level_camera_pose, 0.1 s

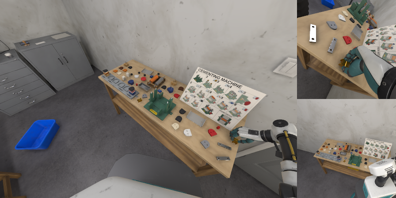R 567 669 218, 0 100 0, -80 1 60, 17, tips 15 32 124, 21 64 125, 4 65 125, -12 60 122, -28 62 109. Base. Camera 687, -1 76 65, 100 1 0
R642667304500600500420501560017t500500500i500500500m500500500r500500500l500500500 B500500500

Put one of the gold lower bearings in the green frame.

R642662304500600500420501560003t502518494i499488496m500494498l500501500
